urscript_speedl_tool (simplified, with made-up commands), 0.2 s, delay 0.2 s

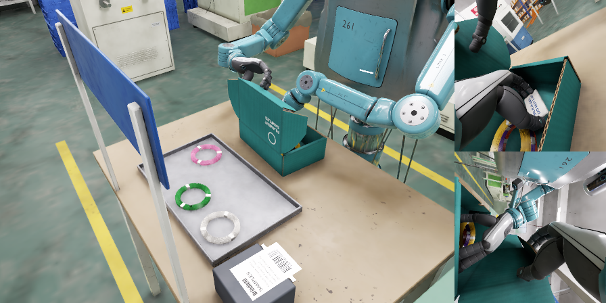R 50 476 907, -8 37 -93, 79 -54 -29, 55, tips 12 12 124, 22 83 126, 4 82 126. L 95 636 904, -6 100 1, 99 6 -14, 58, tips 14 -9 124, 21 -81 125, 3 -84 124. Base. Camera 657, -4 61 79, 100 6 0

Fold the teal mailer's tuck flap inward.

right: speedl(in_tool([0.000, -0.013, -0.030, 0.00, 0.00, 0.00]), a=5)
right: rq_move(81)
right: set_thumb([0.006, 0.011, 0.002])
right: set_index([-0.006, 0.001, 0.000])
right: set_middle([0.000, 0.000, 0.000])
left: speedl(in_tool([0.000, 0.000, 0.002, 0.00, 0.00, 0.00]), a=5)
left: rq_move(141)
left: set_thumb([0.000, 0.000, 0.000])
left: set_index([0.000, 0.000, 0.000])
left: set_middle([0.000, 0.000, 0.000])
set_base([0.000, 0.000, 0.00])
